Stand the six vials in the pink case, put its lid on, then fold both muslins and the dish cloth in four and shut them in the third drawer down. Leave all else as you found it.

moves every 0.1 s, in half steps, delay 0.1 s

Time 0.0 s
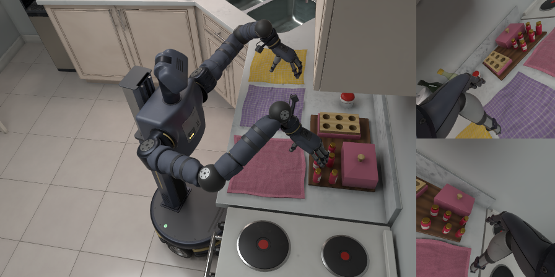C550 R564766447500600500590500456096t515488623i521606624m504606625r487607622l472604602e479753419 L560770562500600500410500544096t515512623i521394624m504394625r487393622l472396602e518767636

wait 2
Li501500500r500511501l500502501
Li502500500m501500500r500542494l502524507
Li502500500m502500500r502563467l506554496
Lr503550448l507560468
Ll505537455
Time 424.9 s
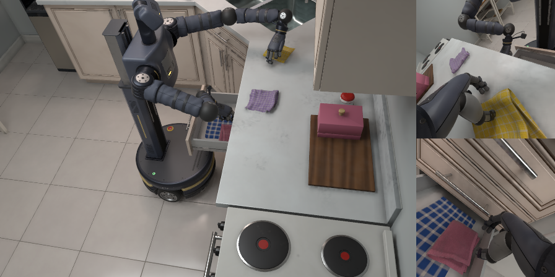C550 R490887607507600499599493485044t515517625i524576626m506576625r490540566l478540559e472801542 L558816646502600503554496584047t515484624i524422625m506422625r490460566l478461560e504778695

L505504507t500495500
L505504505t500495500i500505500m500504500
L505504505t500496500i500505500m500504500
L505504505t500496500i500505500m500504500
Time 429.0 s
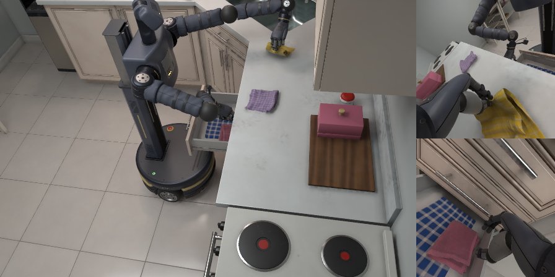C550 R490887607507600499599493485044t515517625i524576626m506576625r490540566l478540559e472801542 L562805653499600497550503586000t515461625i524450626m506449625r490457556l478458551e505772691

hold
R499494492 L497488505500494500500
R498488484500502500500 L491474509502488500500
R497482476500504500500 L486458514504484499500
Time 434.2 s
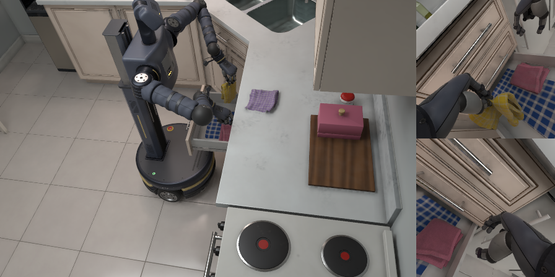C550 R488874590507600498597493478044t515517625i524576626m506576625r490540566l478540559e466789526 L498868661504600497422505562000t515460625i525450626m506450625r490457556l478458551e461793754

L495540493500478500500
L495542493500478502500
L495544493500478500500
L495544495500478500500
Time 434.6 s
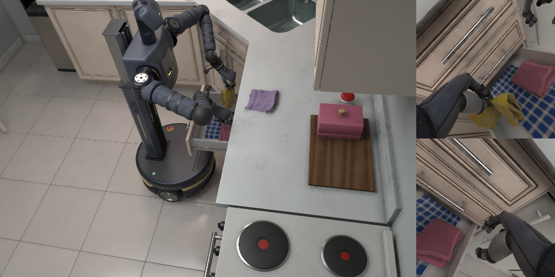C550 R488874590507600498597493478044t515517625i524576626m506576625r490540566l478540559e466789526 L497877660504600497413505549000t515460625i525450626m506450625r490457556l478458551e464801750

L495544495500478502500
L495544495502476502500
L495542495502478500500
L497538496500480500500
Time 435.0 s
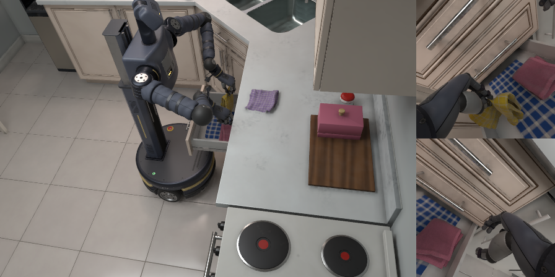C550 R488874590507600498597493478044t515517625i524576626m506576625r490540566l478540559e466789526 L496887659503600499406504533000t515460625i525450626m506450625r490457556l478458551e466810745

L497532496500484500500
L495524497500488500500e508518483
L498516498502492500500e506510489
hold
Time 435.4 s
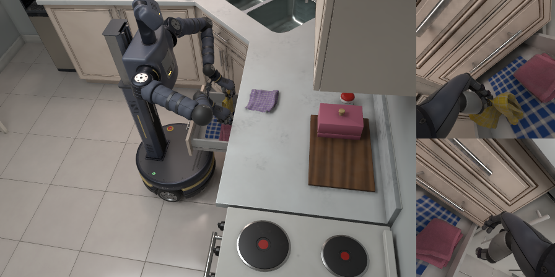C550 R488874590507600498597493478044t515517625i524576626m506576625r490540566l478540559e466789526 L495893658504600499403504523000t515460625i525450626m506450625r490457556l478458551e467816741

hold
hold
hold
hold
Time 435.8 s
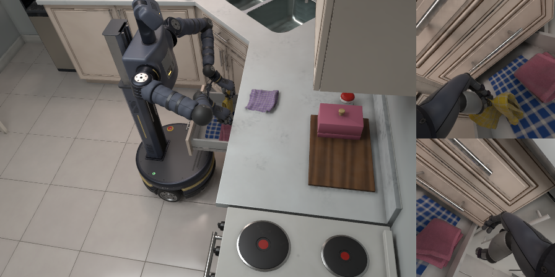C550 R488874590507600498597493478044t515517625i524576626m506576625r490540566l478540559e466789526 L495893658503600500402503522000t515460625i525450626m506450625r490457556l478458551e467817740

hold
hold
hold
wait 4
L500506500
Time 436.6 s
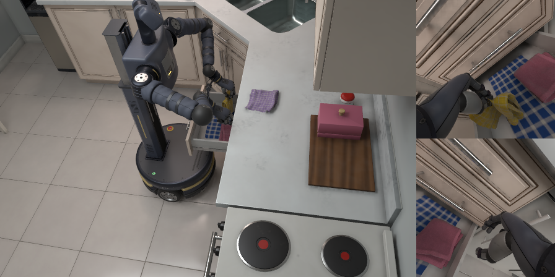C550 R488874590507600498597493478044t515517625i524576626m506576625r490540566l478540559e466789526 L495893658503600500403503522000t515460625i525450626m506450625r490457556l478458551e467817740

L502514500
L504522497498500498500
L508528499
L510530499
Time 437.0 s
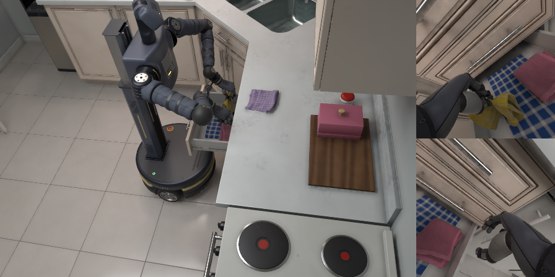C550 R488874590507600498597493478044t515517625i524577626m506576625r490540566l478540559e466789526 L496897658504600499403504522000t515460625i525450626m506450625r490457556l478458551e467818739

L512528498500500498500
L512526496499500496500
L514526496
L518526495499500496500
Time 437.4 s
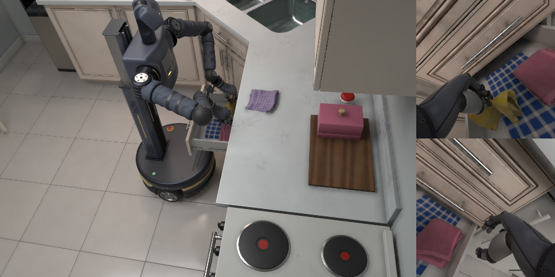C550 R488874590507600498597493478044t515517625i524576626m506576625r490540566l478540559e466789526 L498903657506600499403506522000t515460625i525450626m506450625r490457556l478458551e467821737

L518526495
L518524497499500496500
L518524495e508510487
L518524495497498496500e508510485
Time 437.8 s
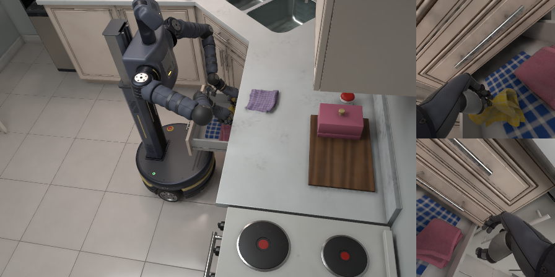C550 R488874590507600498597493478044t515517625i524576626m506576625r490540566l478540559e466789526 L502909656508600498403508522000t515460625i525450626m506450625r490457556l478458551e467824735

L520524497
L519524495499500496500
L519524495499500496500
L519524495499500496500
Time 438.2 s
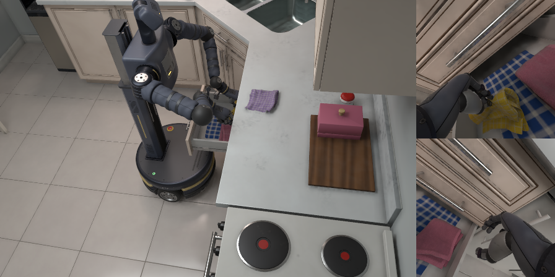C550 R488874590507600498597493478044t515517625i524576626m506576625r490540566l478540559e466789526 L507914655511599497403511522000t515460625i525450626m506450625r490457556l478458551e468827731

L519522495499500494500
L519522495499500494500
L519522495499500494500
L521522495499500494500
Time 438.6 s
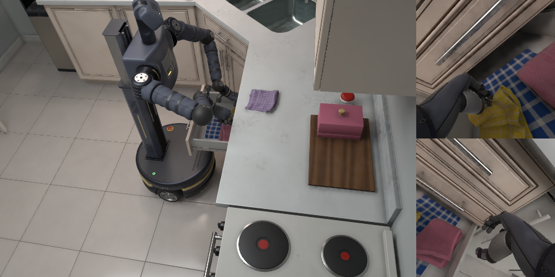C550 R488874590507600498597493478044t515517625i524576626m506576625r490540566l478540559e466789526 L511919654514599497403514522000t515460625i525450626m506450625r490457556l478458551e468830728

L521522495497500496500
L521522495497500496500
L519522495
L518518495500500498500
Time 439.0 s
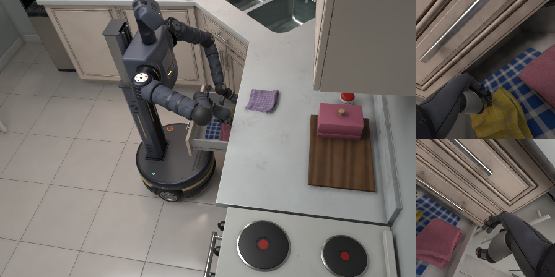C550 R488874590507600498597493478044t515517625i524576626m506576625r490540566l478540559e466789526 L516924653517598495404518522000t515460625i525450626m506450625r490457556l478458551e468833725

L516514498
L512510496500500498500
L508508499e507502491
L504504499
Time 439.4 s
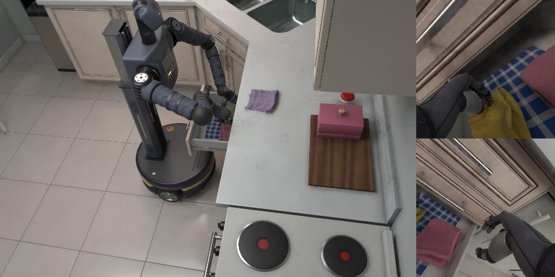C550 R488874590507600498597493478044t515517625i524576626m506576625r490540566l478540559e466789526 L519927652518598495404519522000t515460625i525450626m506450625r490457556l478458551e468835722

hold
hold
L502500502
L504502501502500498500t505463479i494516492m499513490r500501502l500500501
Lt502491494i499493500m500495497r500501504l501501504
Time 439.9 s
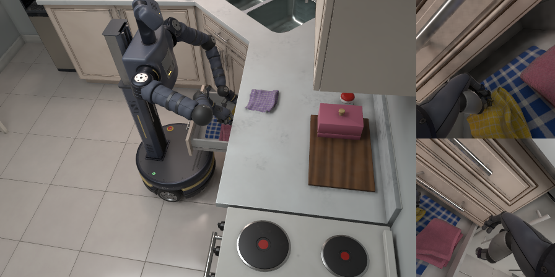C550 R488874590507600498597493478044t515517625i524576626m506576625r490540566l478540559e466789526 L520927653518598495404519522000t515460625i525450626m506450625r490457556l478458551e469835721

L502500498t500515499i501480501m501480500r500502508l501502507
L502498500500500498500t500521500i498481499m501479501l500501504
L504498499499500496500t499523502i498484499m501483502r500500504
L502498500499500496500t499510501i498494499m500494501r500500502l500500502
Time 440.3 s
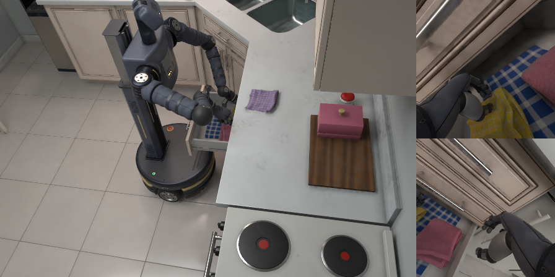C550 R488874590507600498597493478044t515517625i524576626m506576625r490540566l478540559e466789526 L520927653520598496405520522027t515473624i525432626m506430625r490459564l478460557e469835721

L502498498497500496500t500504500r500500502
L504496497497500496500t500501500i500501500m500501500
L504496499499500496500m500501500
L504494499499500494500t500499500l501501501
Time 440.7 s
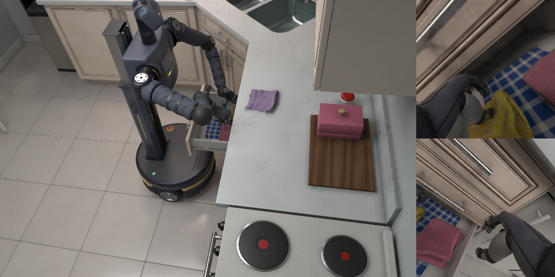C550 R488874590507600498597493478044t515517625i524576626m506576625r490540566l478540559e466789526 L521927652523597495405523521037t515480624i523428625m506427625r490459566l478460559e469835721

L502490500499500494500
L500488500499500496500
L500484500499500496500
L498480500
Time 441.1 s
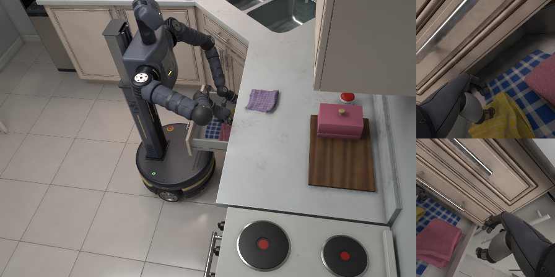C550 R488874590507600498597493478044t515517625i524576626m506576625r490540566l478540559e466789526 L522925652526596494406527522036t515479624i523428625m506428625r490459566l479461560e468835721

L496478503
L492478503
L486478504500502502500
L481470507501506504500
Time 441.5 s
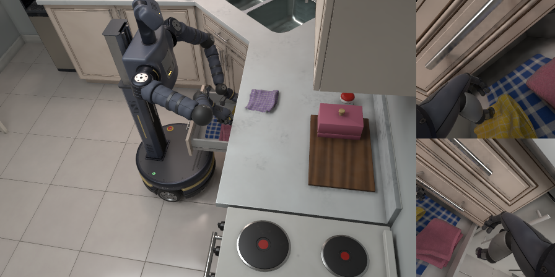C550 R488874590507600498597493478044t515517625i524576626m506576625r490540566l478540559e466789526 L520920653527596494406527522035t515479624i523428625m506428625r490459566l479461560e468834724

L475460508501508504500e505468532
L473456508501510504500
L473458510503510506500
L473460510503512508500
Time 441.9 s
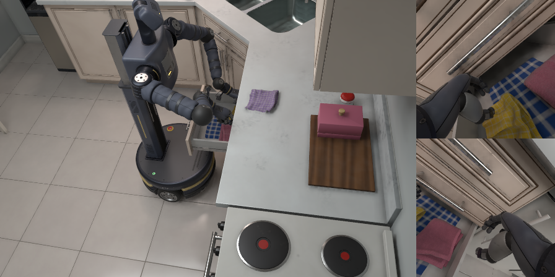C550 R488874590507600498597493478044t515517625i524576626m506576625r490540566l478540559e466789526 L515912654523597493407524528036t515479624i523428625m506428625r490459566l479461560e468828730

L475458510503514508500
L475456510503514508500
L475456510503514508500
L475458510503514508500
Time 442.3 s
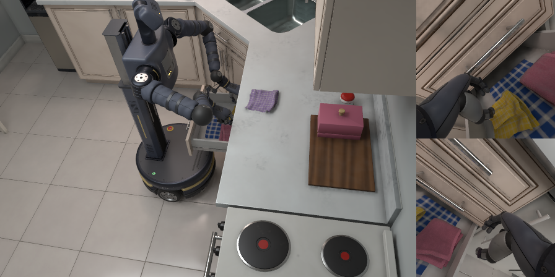C550 R488874590507600498597493478044t515517625i524576626m506576625r490540566l478540559e466789526 L509903657517598494409518537036t515479624i523428625m506428625r490459566l479461560e468820737

L475458510503514508500
L475456510503514508500e500456524
L475458510503514508500e500456524
L477464507503512506500
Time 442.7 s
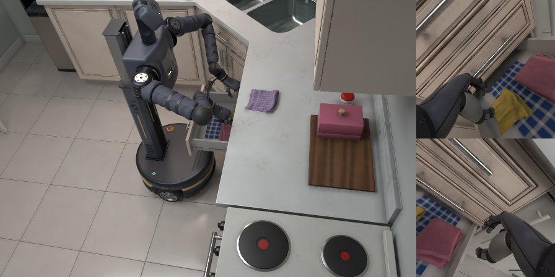C550 R488874590507600498597493478044t515517625i524576626m506576625r490540566l478540559e466789526 L503893659512599495413513547036t515479624i523428625m506428625r490459566l479461560e467811743

L481470507501510506500
L487476506501508504500
L492484503500506502500
L496492501
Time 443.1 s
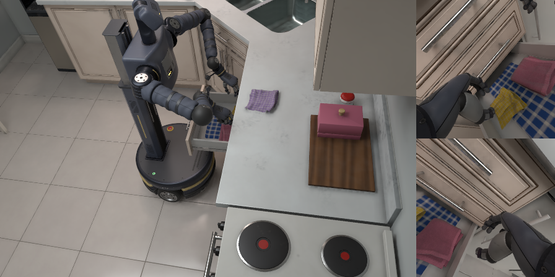C550 R488874590507600498597493478044t515517625i524576626m506576625r490540566l478540559e466789526 L500887660508600495416509553036t515479624i523428625m506428625r490459566l479461560e465805747

hold
hold
L502508502504496499500t500505500i500495500m500495500
L507518503506490499500t500508500i500491500m500491500
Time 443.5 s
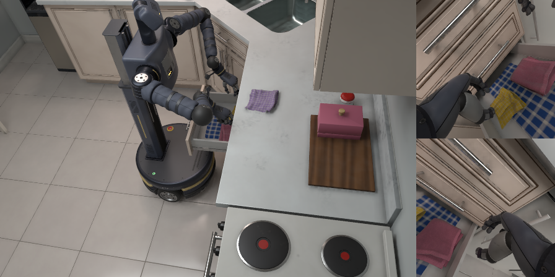C550 R488874590507600498597493478044t515517625i524576626m506576625r490540566l478540559e466789526 L499887660508600495416509554036t515479624i523428625m506428625r490459566l479461560e465804748

L511528504508486499500
L513534506510482499500
L513538506510480499500t500502500
L513540506510478499500
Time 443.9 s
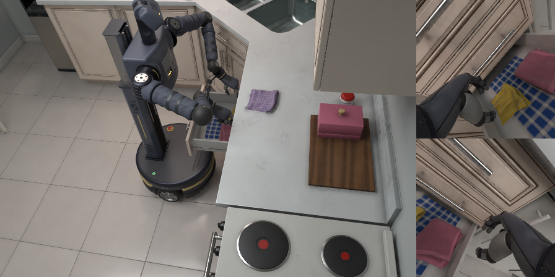C550 R488874590507600498597493478044t515517625i524576626m506576625r490540566l478540559e466789526 L502893662509600503410507544052t515486624i523419625m506419625r490459566l479461560e467809744

L515540506510480497500
L515538506512480496500e515532467
L515538506512480498500e517530465
L513538504512480498500e513532466
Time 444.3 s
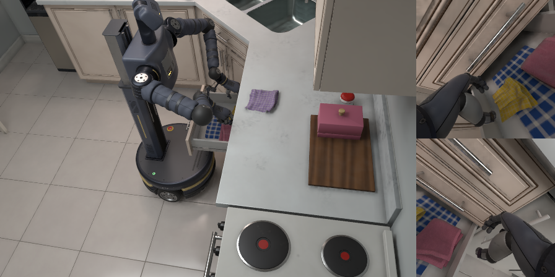C550 R488874590507600498597493478044t515517625i524576626m506576625r490540566l478540559e466789526 L505902663509599512405505530053t515487624i523419625m506419625r490459566l479461560e470817738

L513540506510480499500e509532466
L515540506510480499500
L515540506510482497500
L515544506508486497500
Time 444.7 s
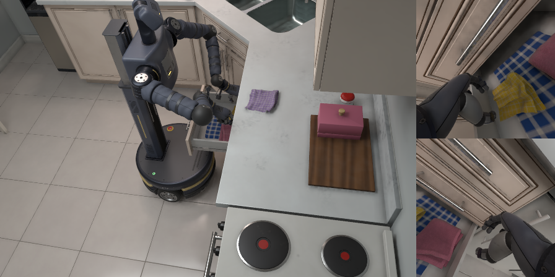C550 R488874590507600498597493478044t515517625i524576626m506576625r490540566l478540559e466789526 L508910665508598521401505516053t515487624i523419625m506419625r490459566l479461560e472823731

L515548506504492499500
L517548506
L513544506
L511538506
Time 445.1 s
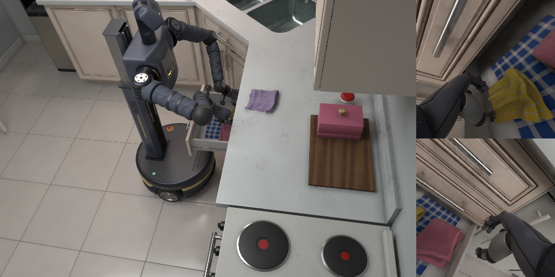C550 R488874590507600498597493478044t515517625i524576626m506576625r490540566l478540559e466789526 L511921667507597524401505511053t515487624i523419625m506419625r490459566l479461560e472829725

L508528503
L506520501e504504489
hold
L500502500
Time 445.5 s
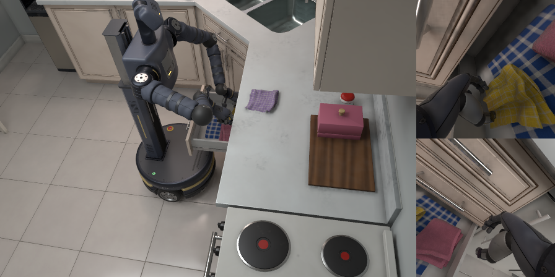C550 R488874590507600498597493478044t515517625i524576626m506576625r490540566l478540559e466789526 L513926667507597524401505511053t515487624i523419625m506419625r490459566l479461560e472832722

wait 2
L500500500
L502504500
hold
L500504498
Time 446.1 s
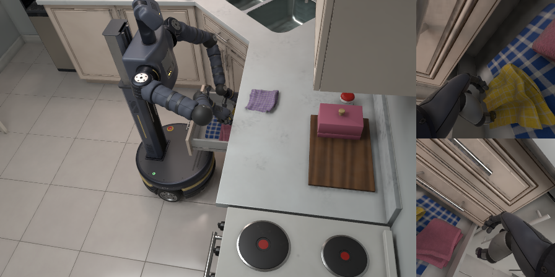C550 R488874590507600498597493478044t515517625i524576626m506576625r490540566l478540559e466789526 L513927667507597524401505511053t515487624i523419625m506419625r490459566l479461560e472832722

L500504498500500498500
L500506500
hold
L500504500
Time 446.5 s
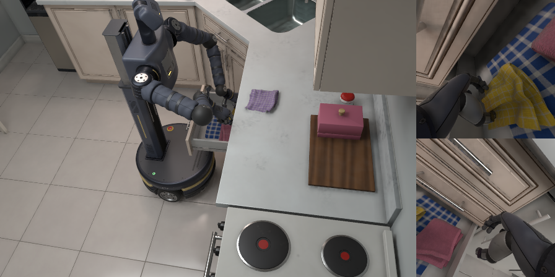C550 R488874590507600498597493478044t515517625i524576626m506576625r490540566l478540559e466789526 L513928667508597523401506511053t515487624i523419625m506419625r490459566l479461560e472832721

L500506500
L498506500
L498504500
L500504500
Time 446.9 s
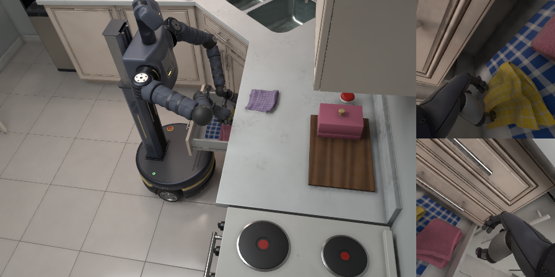C550 R488874590507600498597493478044t515517625i524576626m506576625r490540566l478540559e466789526 L513929667508597524401506511053t515487624i523419625m506419625r490459566l479461560e472833721

L500504500
L500504500
L500504500
L500506500
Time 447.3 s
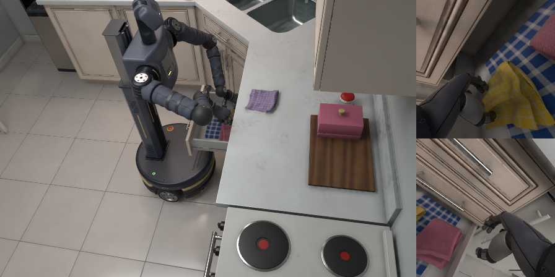C550 R488874590507600498597493478044t515517625i524576626m506576625r490540566l478540559e466789526 L513930667508597523401506511053t515487624i523419625m506419625r490459566l479461560e471833720

L500506500
L500500500
Li501500501
Lt501500501
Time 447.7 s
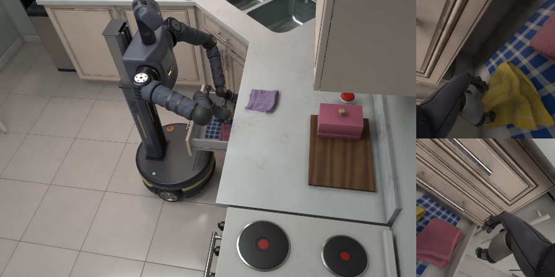C550 R488874590507600498597493478044t515517625i524576626m506576625r490540566l478540559e466789526 L513930667508597523401506511053t514487624i523419625m506419625r490459566l479461560e471833720

Lt501500501
hold
Lt501500500
Lt502502500i501497500m500499500
Lt502511500i501488499m500490500
L500504500500500502500t502516499i500483499m500488500
Lt501516499i500485499
